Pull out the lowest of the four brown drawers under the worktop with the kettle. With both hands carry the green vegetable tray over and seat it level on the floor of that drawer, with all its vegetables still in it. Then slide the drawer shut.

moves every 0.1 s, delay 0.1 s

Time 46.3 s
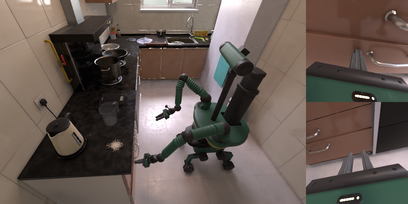C541 R512786504418557495494500600025e581681549 L462820398414551509510499599000e572728404

hold
hold
hold
hold
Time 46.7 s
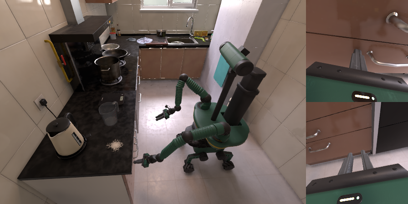C541 R512786504418557495494500600025e581681549 L460820398414550509510499599000e572729404

L501497499
hold
hold
hold
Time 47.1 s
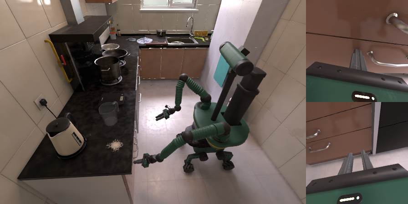C541 R512786504418557495494500600025e581681549 L460820397414550509510499599000e572729404

hold
hold
hold
hold
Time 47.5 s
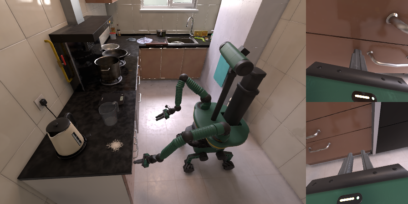C541 R512786504418557495494500600025e581681549 L460820397414550509510499599000e572729404

R501498500500500500540 L509494500500499500540
R501498500500500500540 L519488500500498499540
R501498500500500500540 L531480499500498498540
R500499500500500500533 L540475499499498497540
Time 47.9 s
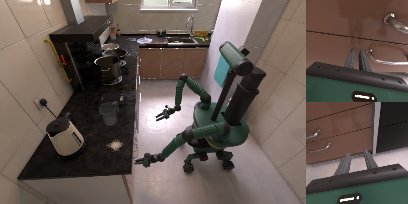C541 R512786504418557495494500600047e582681549 L464818397414551508509499600020e571723405

L544473499499498497540
L542474499500497497531
L534479499500498497500
L524485500500499497500
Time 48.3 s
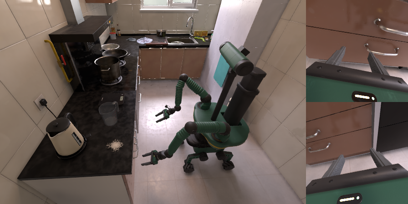C541 R512786504418557495494500600080e581681549 L480809397416554505506500600071e574702407

L513492501
hold
hold
hold
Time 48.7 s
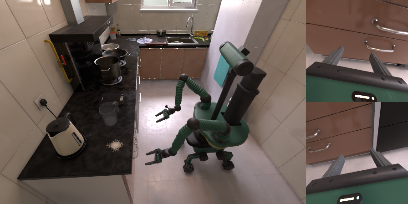C541 R512786504418557495494500600080e581681549 L488804397417556503504500600080e577695408

R501498500
hold
hold
hold
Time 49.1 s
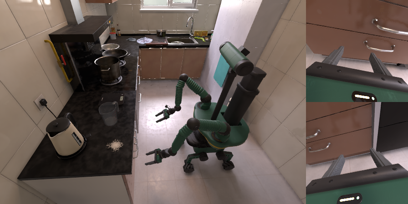C541 R512786504418557495494500600080e582681549 L488804397417556503504500600080e577695408

hold
hold
hold
hold
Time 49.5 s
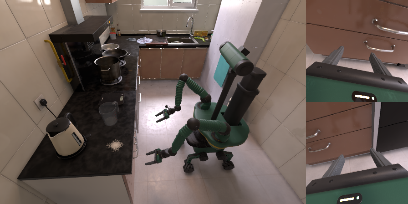C541 R512786504418557495494500600080e582681549 L488804397417556503504500600080e577695408

done
